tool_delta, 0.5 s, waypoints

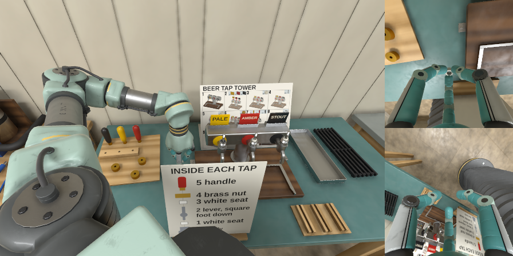R 446 300 -4, 0 100 0, -99 0 -12, 35, tips 0 -25 147, 22 13 147, -22 13 146. L -43 547 428, 0 100 0, 89 0 46, 11, tips 0 14 146, 11 -6 146, -12 -7 146. Base. Head 45 42. Camera 669, 0 67 74, 100 0 0

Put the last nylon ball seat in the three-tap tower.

R500500500t500500500i500500500m500500500 L449621331500500500489t500494497i491505495m509505495 B500500500
